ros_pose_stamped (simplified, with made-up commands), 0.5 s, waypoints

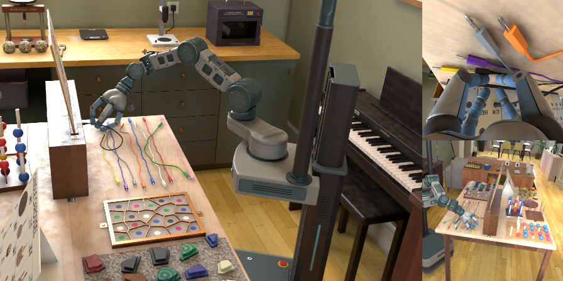R 745 -69 30, 41 56 -72, -27 83 49, 24, tips 0 -22 157, 22 0 157, 0 21 158, -21 0 158. Base. Camera 37 1670 925, 12 -88 -45, -98 -17 7
pose: {position: {x: 0.7446, y: -0.0694, z: 0.0298}, orientation: {x: -0.074, y: 0.925, z: 0.282, w: 0.244}}
gripper: {position: 0.0239}
thumb: {thumb_x: 0.0000, thumb_y: -0.0222, thumb_z: 0.1569}
index: {index_x: 0.0221, index_y: 0.0000, index_z: 0.1570}
middle: {middle_x: 0.0000, middle_y: 0.0207, middle_z: 0.1575}
ring: {ring_x: -0.0206, ring_y: 0.0000, ring_z: 0.1576}
base: {forward: 0.0000, left: 0.0000, turn_left: 0.000}

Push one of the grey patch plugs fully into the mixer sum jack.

pose: {position: {x: 0.7420, y: -0.0743, z: 0.0719}, orientation: {x: 0.042, y: 0.930, z: 0.248, w: 0.267}}
gripper: {position: 0.0232}
thumb: {thumb_x: 0.0000, thumb_y: -0.0216, thumb_z: 0.1575}
index: {index_x: 0.0220, index_y: 0.0000, index_z: 0.1574}
middle: {middle_x: 0.0000, middle_y: 0.0206, middle_z: 0.1578}
ring: {ring_x: -0.0213, ring_y: 0.0000, ring_z: 0.1578}
base: {forward: 0.0003, left: 0.0000, turn_left: 0.001}
